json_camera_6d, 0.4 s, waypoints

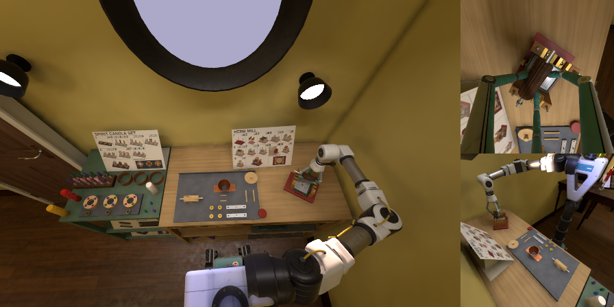R 487 152 1160, 1 54 84, -49 74 -47, 50, tips 0 -29 200, 27 17 200, -29 15 200. Base. Camera 1184, -1 -54 -84
{"arm": {"position": [0.487, 0.152, 1.160], "rotation": [0.871, 0.406, -0.275, -0.490, 0.736, -0.467], "gripper": 0.050, "thumb": [0.000, -0.029, 0.200], "index": [0.027, 0.017, 0.200], "middle": [-0.029, 0.015, 0.200]}, "base": [0.000, 0.000, 0.000]}

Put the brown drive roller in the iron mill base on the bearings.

{"arm": {"position": [0.488, 0.153, 1.161], "rotation": [0.867, 0.412, -0.279, -0.498, 0.732, -0.465], "gripper": 0.035, "thumb": [0.000, -0.006, 0.194], "index": [0.027, 0.000, 0.198], "middle": [-0.031, 0.001, 0.198]}, "base": [0.000, 0.000, 0.000]}
